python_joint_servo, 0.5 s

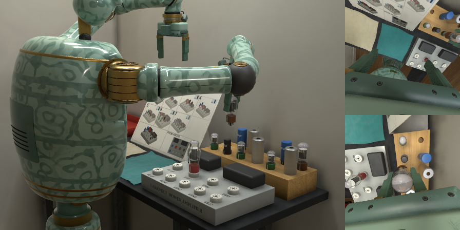R joints 97 36 -79 86 134 -114 -9, 543 -169 248, -1 18 -98, 99 13 1, 37. L joints 136 15 -99 85 164 -116 116, 443 35 414, 0 0 -100, 14 -99 0, 110. Torso joints 317. Base. Camera -636 -1342 624, 60 76 -24, 79 -62 0
right.servo_j([1.701, 0.630, -1.377, 1.498, 2.331, -1.995, -0.162])
right.gripper.move(0.037)
left.servo_j([2.366, 0.257, -1.726, 1.483, 2.871, -2.022, 2.019])
left.gripper.move(0.110)
torso.move(0.317)
base.move(0.000, 0.000, 0.000)

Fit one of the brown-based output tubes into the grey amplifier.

right.servo_j([1.636, 0.928, -1.354, 1.852, 2.364, -1.985, -0.219])
right.gripper.move(0.029)
left.servo_j([2.367, 0.256, -1.727, 1.483, 2.871, -2.023, 2.019])
